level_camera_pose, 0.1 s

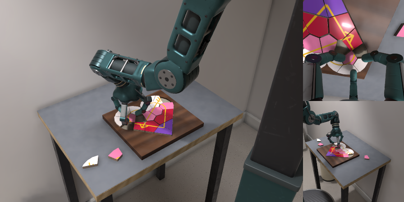R -79 692 816, 0 100 0, -95 0 -32, 44, tips 0 -30 137, 26 15 136, -27 15 136. Base. Camera 731, 0 61 80, 100 0 0
R480673454500600500405500468044t500500500i500500500m500500500 B500500500

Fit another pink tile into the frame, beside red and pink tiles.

R478672446500600500420500439045
